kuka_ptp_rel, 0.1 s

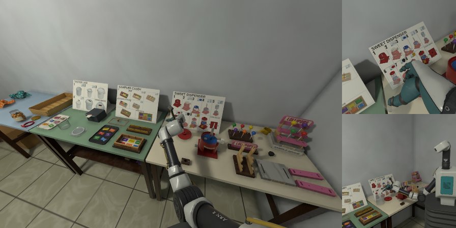R joints 32 -9 78 -40 -51 102, 691 -216 189, 80 25 -55, 30 -95 0, 57, tips 15 -2 125, 15 96 125, 6 44 74, -10 40 66, -22 39 59. Torso joints 364. Base. Camera 91 -26 681, 78 -22 -59, -27 -96 1

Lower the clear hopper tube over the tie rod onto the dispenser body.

PTP_REL {A1 -0.10, A2 -0.05, A3 -2.16, A4 -2.08, A5 1.60, A6 3.09}
GRIP(57.3)
